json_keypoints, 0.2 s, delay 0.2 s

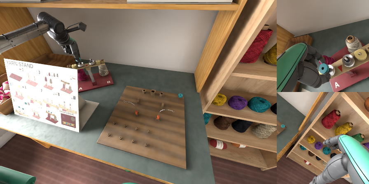R 352 -371 435, 0 0 -100, 100 0 0, 96, tips 15 -12 123, 21 106 124, 4 106 125, -13 107 122, -28 104 102. L 619 477 219, 1 -1 -100, -85 -53 0, 15, tips 15 -27 124, 16 -70 125, 7 -45 70, -10 -42 63, -22 -41 56. Base. Head 12 39. Camera 126 18 508, 70 17 -70, 21 -98 -2
{"right": {"points": [352.5, -371.5, 555.5, 294.3, -370.8, 435.5, 410.3, -371.0, 435.4], "thumb": [14.9, -12.1, 123.0], "index": [21.1, 105.7, 124.2], "middle": [4.0, 106.4, 125.3], "ring": [-12.5, 106.7, 121.6], "little": [-28.1, 104.4, 102.2]}, "left": {"points": [617.4, 478.1, 338.7, 603.7, 467.7, 218.6, 633.5, 486.1, 218.7], "thumb": [15.1, -27.3, 124.3], "index": [15.9, -69.7, 124.7], "middle": [6.6, -45.0, 69.9], "ring": [-9.7, -41.8, 62.5], "little": [-21.6, -41.1, 55.5]}, "base": [0.0, 0.0, 0.000], "head": [0.214, 0.675]}

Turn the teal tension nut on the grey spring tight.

{"right": {"points": [352.3, -371.5, 555.5, 294.2, -370.8, 435.6, 410.2, -371.0, 435.4], "thumb": [14.9, -12.0, 123.1], "index": [21.1, 105.6, 124.2], "ring": [-12.6, 106.7, 121.6]}, "left": {"points": [617.3, 478.1, 338.7, 610.0, 471.7, 218.6, 627.0, 482.2, 218.7], "thumb": [12.4, -43.2, 121.4], "index": [17.6, -53.6, 121.7], "middle": [6.5, -45.0, 70.0], "ring": [-9.8, -41.8, 62.7], "little": [-21.1, -41.2, 54.7]}, "base": [0.0, -0.1, 0.000], "head": [0.217, 0.675]}
